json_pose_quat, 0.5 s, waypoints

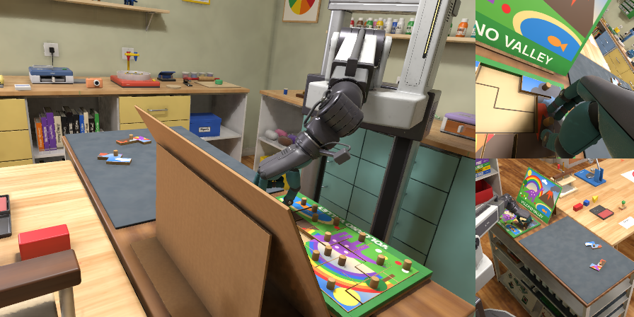R 637 91 31, -5 -2 -100, 67 -74 -2, 25, tips 15 28 122, 24 70 123, 6 67 123, -8 31 77, -18 31 68. Base. Camera 1194 398 360, -76 -56 -34, -62 78 9
{"arm": {"position": [0.637, 0.091, 0.031], "rotation": [0.000, 0.933, 0.358, -0.026], "gripper": 0.025, "thumb": [0.015, 0.028, 0.122], "index": [0.024, 0.070, 0.123], "middle": [0.006, 0.067, 0.123], "ring": [-0.008, 0.031, 0.077], "little": [-0.018, 0.031, 0.068]}, "base": [0.000, 0.000, 0.000]}

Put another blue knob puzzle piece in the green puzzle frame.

{"arm": {"position": [0.641, 0.052, 0.071], "rotation": [0.000, 0.934, 0.358, -0.021], "gripper": 0.024, "thumb": [0.015, 0.029, 0.122], "index": [0.024, 0.067, 0.123], "ring": [-0.008, 0.031, 0.078], "little": [-0.018, 0.033, 0.071]}}
